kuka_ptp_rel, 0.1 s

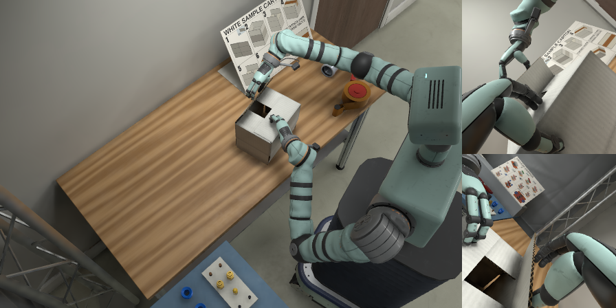R joints 65 36 -31 62 128 -83 -35, 606 -99 232, 7 36 -93, 15 92 37, 44, tips 4 6 104, 17 62 105, 4 64 105. L joints 32 13 -40 113 15 -65 49, 488 -52 165, 48 -29 -83, -70 44 -56, 56, tips 13 -3 104, 17 -73 105, 4 -70 104. Torso joints 263. Base. Camera 148 694 1419, 29 -40 -87, -84 -54 -4

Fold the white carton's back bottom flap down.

R: PTP_REL {A1 -1.26, A2 0.19, A3 0.00, A4 1.56, A5 -0.65, A6 0.81, A7 0.03}
R: GRIP(36.3)
R: SET_thumb({thumb_x -0.2, thumb_y 2.2, thumb_z 0.1})
R: SET_index({index_x 0.0, index_y -1.6, index_z 0.0})
R: SET_middle({middle_x 0.0, middle_y -1.6, middle_z 0.0})
L: GRIP(40.2)
L: SET_index({index_x 0.7, index_y -1.0, index_z -0.1})
L: SET_middle({middle_x -0.3, middle_y -1.3, middle_z 0.6})
